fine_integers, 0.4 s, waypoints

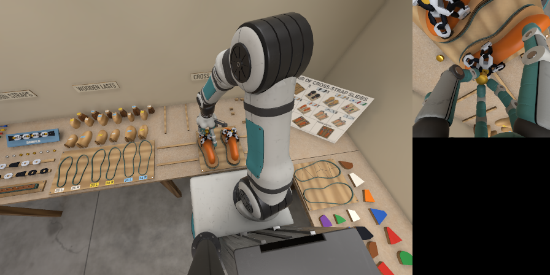R 460 107 132, 1 0 -100, 0 100 0, 20, tips 0 -18 146, 98 -31 140, 11 15 147, -10 13 146, -101 -33 139. Base. Camera 7 178 862, 49 -7 -87, -15 -99 0
46018,10670,13206,-2,31340,-39,1986,0,-1848,14641,9821,-3140,14018,1051,1538,14706,-984,1348,14606,-10107,-3254,13902,0,0,0

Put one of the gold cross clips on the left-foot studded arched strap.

45376,10824,12536,-6,31438,-36,516,0,-1409,14445,9881,-3166,13983,828,1067,14496,-884,1134,14473,-10105,-3261,13906,18,3,-1
